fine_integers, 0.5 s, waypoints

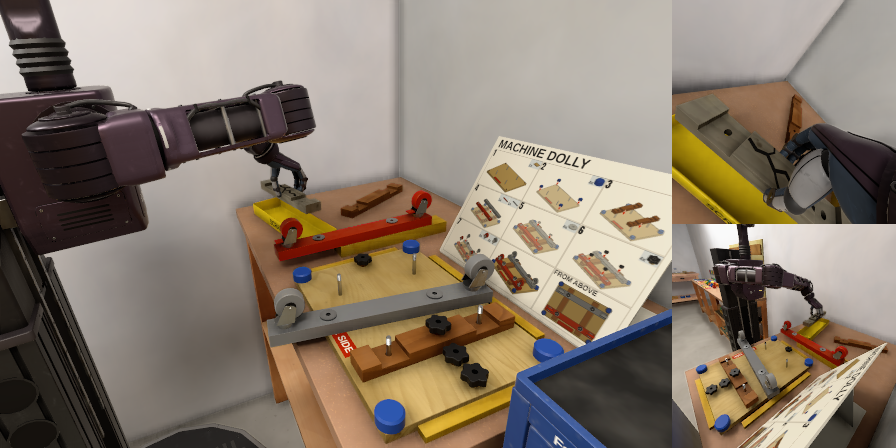R 465 194 106, -1 3 -100, 99 10 -1, 37, tips 13 15 104, 18 65 105, 4 65 106, -10 65 102, -23 61 92. Base. Camera 120 -725 435, 42 81 -41, 87 -49 -7
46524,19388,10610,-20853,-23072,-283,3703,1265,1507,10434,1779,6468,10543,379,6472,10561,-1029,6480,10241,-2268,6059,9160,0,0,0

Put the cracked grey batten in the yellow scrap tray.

46450,19345,7583,-20863,-23061,-306,2231,1383,3710,9930,1678,5215,10328,329,5734,10403,-1070,6174,10152,-2274,6042,9159,3,2,0
